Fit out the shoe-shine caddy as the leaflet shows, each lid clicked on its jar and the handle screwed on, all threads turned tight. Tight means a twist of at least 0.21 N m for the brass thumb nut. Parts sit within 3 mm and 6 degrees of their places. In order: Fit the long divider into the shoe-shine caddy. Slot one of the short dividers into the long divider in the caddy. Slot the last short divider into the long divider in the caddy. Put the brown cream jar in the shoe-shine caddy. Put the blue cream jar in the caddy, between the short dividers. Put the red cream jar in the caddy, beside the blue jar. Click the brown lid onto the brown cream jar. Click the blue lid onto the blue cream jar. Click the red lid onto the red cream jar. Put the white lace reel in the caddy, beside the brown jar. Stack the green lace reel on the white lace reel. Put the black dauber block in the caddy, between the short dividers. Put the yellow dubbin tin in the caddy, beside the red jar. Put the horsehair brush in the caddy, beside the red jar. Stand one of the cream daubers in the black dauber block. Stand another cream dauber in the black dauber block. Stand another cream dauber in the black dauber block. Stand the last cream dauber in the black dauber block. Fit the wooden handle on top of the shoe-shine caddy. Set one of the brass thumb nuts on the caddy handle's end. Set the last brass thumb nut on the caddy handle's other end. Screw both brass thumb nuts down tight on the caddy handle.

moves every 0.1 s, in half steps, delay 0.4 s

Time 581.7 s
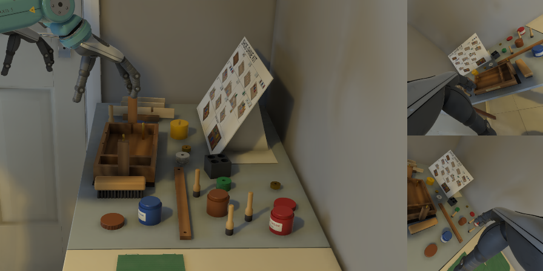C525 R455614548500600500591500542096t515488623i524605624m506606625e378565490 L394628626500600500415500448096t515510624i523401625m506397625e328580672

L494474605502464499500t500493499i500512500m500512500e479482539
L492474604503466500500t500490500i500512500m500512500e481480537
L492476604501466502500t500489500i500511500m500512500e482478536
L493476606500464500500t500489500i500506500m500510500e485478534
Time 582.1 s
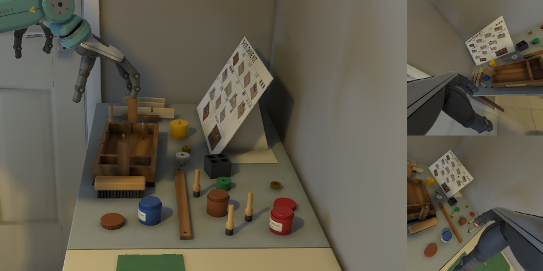C525 R455614548500600500591500542096t515488623i524605624m506606625e378565490 L392622649500600500431500428066t515496625i524417626m506413625e322577683

L493476606500464500500t500489500i500504500m500505500e487478533
L494474605501466502500t500489500m500503500e490478530
L495474602501466502500t500498499i500503499m500502499e493478528
L494476595502468499500t501488497i499507498m500508498e495480524
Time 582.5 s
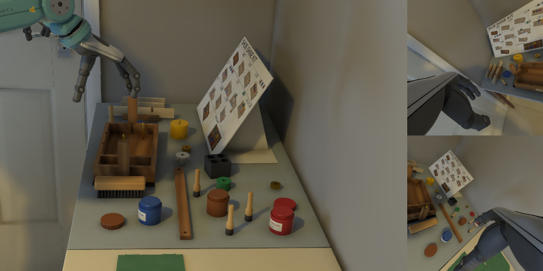C525 R455614548500600500591500542096t515488623i524605624m506606625e378565490 L391617672500600500452500412042t515487625i524431626m506429625e318572691

L494482575502474499500t500496500i500499500m500501500e497484520
L494488552500482500500t500491498i499503499m500502499
L498494527t499503501i500496501m500496501
Lt499502501
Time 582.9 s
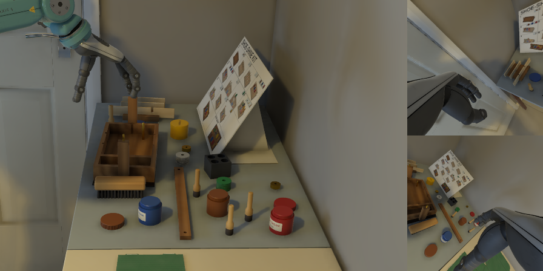C525 R455614548500600500591500542096t515488623i524605624m506606625e378565490 L390611694500600499476499403025t515475624i524436625m506435625e316567698

hold
L500500500
B500500499
B504499491
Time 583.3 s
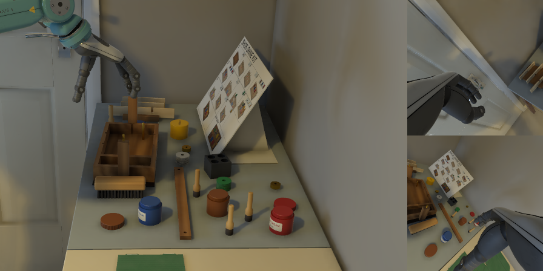C525 R455614548500600500591500542096t515488623i524605624m506606625e378565490 L389608706500600499490499401015t516468623i523438625m506437624e315565701

B512498476
L504500499 B519496459
L507502500501498502500 B525494445
B529493437
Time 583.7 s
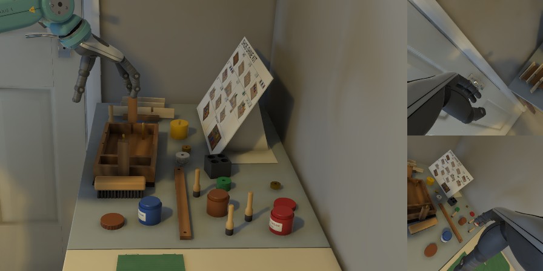C525 R454614548500600500591500542096t515488623i524605624m506606625e377565490 L389608706500600500489500401021t515471624i523435625m506435625e315565701

L502500499500500500500 B530493435
B529493438
B525494445
B520495456
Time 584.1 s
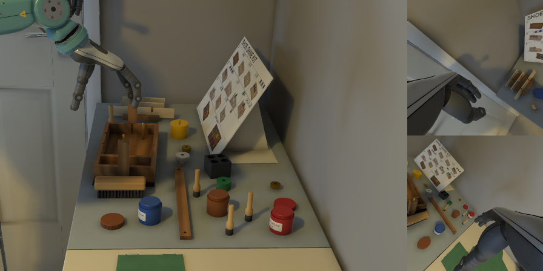C525 R456614532500600500596500529096t515488623i524605624m506606625e373565486 L414609699500600500476500403021t515471624i523435625m506435625e336565703

L497498500 B513497471
hold
hold
hold
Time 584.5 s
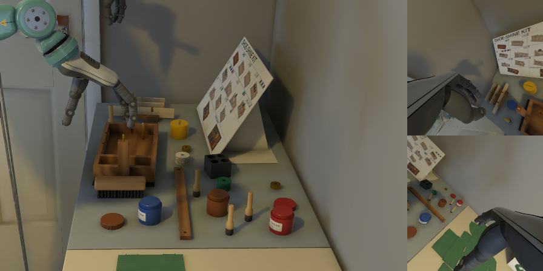C525 R456614512500600500599500511096t515488623i524605624m506606625e365565482 L444609683500600500459500409021t515471624i523435625m506435625e370565701

hold
hold
hold
hold
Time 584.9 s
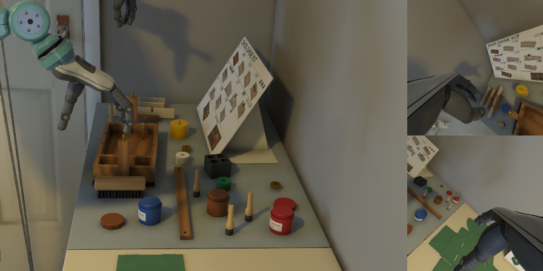C525 R455614508500600500600500507096t515488623i524605624m506606625e363565481 L450608679500600500456500410021t515471624i523435625m506435625e379565700

hold
hold
hold
hold
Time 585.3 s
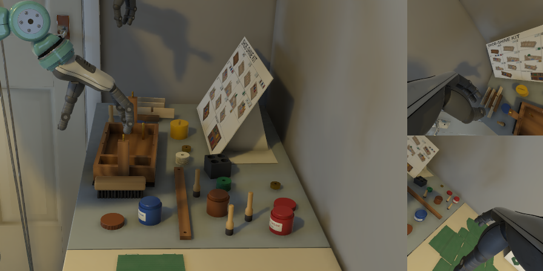C525 R455614508500600500600500507096t515488623i524605624m506606625e363565481 L449608680500600500456500410021t515471624i523435625m506435625e378565700

R500506500e500506500 L500506500e495514494
R500516500e500516500 L500516500e492534486
R500530500e500528500 L499530498e488550481
R500540500e500536500 L500540500e488558481
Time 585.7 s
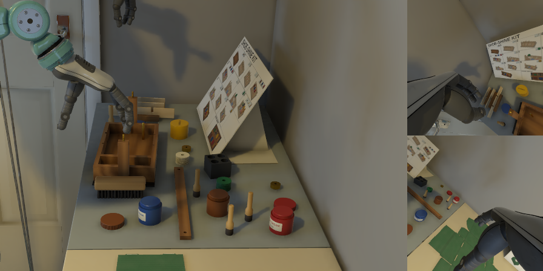C525 R455614508500600500600500507096t515488623i524605624m506606625e363565481 L449608680500600500456500410021t515471624i523435625m506435625e378565700

R500548500e500542500 L500548500e487562480
R500550500e498544501 L500552500e490562480
R500548500e498544501 L500550500e492558483
R500544500e500542500 L500544500e495554486
